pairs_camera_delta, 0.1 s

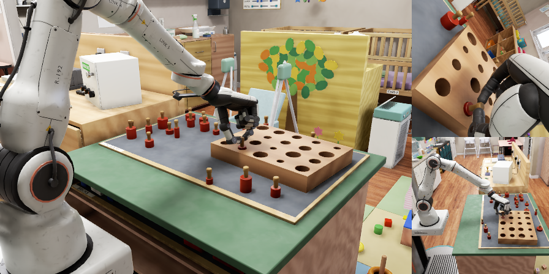R 120 16 1122, 33 94 13, 73 -33 59, 2, tips 25 49 154, 26 80 157, 9 64 89, -14 61 80, -31 59 72. Base. Camera 494, -3 -94 -35

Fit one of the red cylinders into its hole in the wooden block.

position x=+1 y=+5 z=+2 rotation rx=+0.1 ry=+0.0 rz=-0.1 grip=-2 thumb thumb_x=+1 thumb_y=+7 thumb_z=-3 index index_x=+1 index_y=-7 index_z=-4 middle middle_x=+0 middle_y=+0 middle_z=+0 ring ring_x=+0 ring_y=+0 ring_z=-1 little little_x=+1 little_y=+0 little_z=+0 | base forward=+0 left=+0 turn_left=+0.0
